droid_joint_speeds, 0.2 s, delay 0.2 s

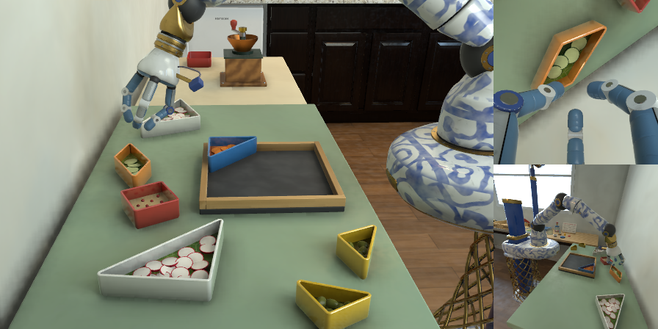R joints 24 49 14 71 16 41 -57, 718 -93 115, 41 25 -87, 76 44 48, 30, tips 0 -23 147, 20 11 146, -20 11 147. Torso joints 531. Base. Camera 553 842 459, -5 -90 -43, -100 6 1

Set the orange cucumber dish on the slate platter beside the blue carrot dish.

[0.00, 0.04, 0.01, 0.01, 0.00, -0.05, -0.02, 0.79, 0.000, 0.000, 0.000, 0.000, 0.000, 0.000, 0.000, 0.000, 0.000, 0.000, 0.000, 0.000, 0.00]
